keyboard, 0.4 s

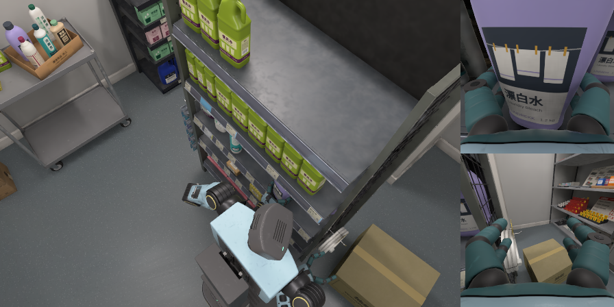R 375 1550 271, 94 1 34, 34 0 -94, 90, tips 19 -53 131, 19 53 131, -19 53 131, -19 -53 131. L 220 1587 651, 75 0 66, 66 0 -75, 103, tips 19 59 131, 19 -60 131, -19 -58 131, -19 57 131. Base. Camera 1655, -3 88 48, 100 3 0

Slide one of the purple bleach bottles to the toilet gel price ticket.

R> s1 x1 L> s1 z8 thumb 0 20 -4 index 0 -23 -6 middle 0 -24 -5 ring 0 25 -4
